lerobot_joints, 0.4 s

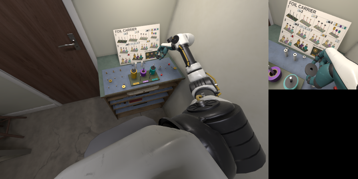R joints 24 49 82 64 -70 8, 532 -479 169, 5 37 -93, 99 -13 0, 22, tips 15 21 124, 15 72 126, 7 45 63, -10 43 56, -22 42 51. Torso joints 404. Base. Camera 58 -35 672, 47 -22 -86, -42 -91 0
{"j1.pos": 24.4, "j2.pos": 49.1, "j3.pos": 81.6, "j4.pos": 64.4, "j5.pos": -69.7, "j6.pos": 7.9, "grip.pos": 23, "thumb_x.pos": 15.0, "thumb_y.pos": 20.6, "thumb_z.pos": 124.0, "index_x.pos": 15.5, "index_y.pos": 71.6, "index_z.pos": 125.6, "middle_x.pos": 6.7, "middle_y.pos": 44.6, "middle_z.pos": 62.5, "ring_x.pos": -10.1, "ring_y.pos": 43.2, "ring_z.pos": 55.8, "little_x.pos": -21.8, "little_y.pos": 41.7, "little_z.pos": 50.6, "t1.pos": 404.5, "forward.pos": 0.0, "left.pos": 0.0, "turn_left.pos": 0.0}

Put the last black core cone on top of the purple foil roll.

{"j1.pos": 26.7, "j2.pos": 45.0, "j3.pos": 87.4, "j4.pos": 69.7, "j5.pos": -79.9, "j6.pos": -1.9, "grip.pos": 8, "thumb_x.pos": 16.0, "thumb_y.pos": 32.1, "thumb_z.pos": 122.2, "index_x.pos": 16.3, "index_y.pos": 59.3, "index_z.pos": 122.4, "middle_x.pos": 6.8, "middle_y.pos": 44.7, "middle_z.pos": 62.4, "ring_x.pos": -10.4, "ring_y.pos": 42.6, "ring_z.pos": 56.1, "little_x.pos": -21.4, "little_y.pos": 41.7, "little_z.pos": 50.6, "t1.pos": 404.5, "forward.pos": 0.0, "left.pos": 0.0, "turn_left.pos": 0.0}
